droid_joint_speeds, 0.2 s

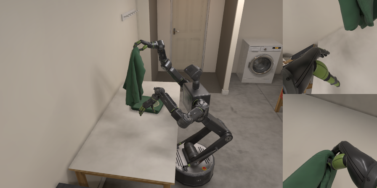R joints 138 6 -58 45 -134 67 -143, 547 -45 746, 84 16 -52, 52 0 85, 4, tips 17 43 122, 15 63 126, 3 60 125, -13 54 122, -27 56 109. L joints 103 46 -68 102 75 -98 51, 507 207 282, 0 0 -100, -100 0 0, 96, tips 15 12 123, 21 -106 124, 4 -106 125, -13 -107 122, -28 -104 102. Torso joints 314. Base. Camera 652 1519 1201, -7 -87 -49, -99 11 -6

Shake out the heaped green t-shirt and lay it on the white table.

[0.04, -0.01, -0.10, 0.17, -0.06, 0.41, 0.26, 1.00, 0.000, 0.000, 0.000, 0.000, 0.000, 0.000, 0.000, 0.000, 0.000, 0.000, 0.000, 0.000, 0.000, 0.000, 0.000, 0.00, 0.00, 0.00, 0.00, 0.00, 0.00, 0.00, 0.00, 0.000, 0.000, 0.000, 0.000, 0.000, 0.000, 0.000, 0.000, 0.000, 0.000, 0.000, 0.000, 0.000, 0.000, 0.000, 0.000, 0.000, 0.000, 0.00]
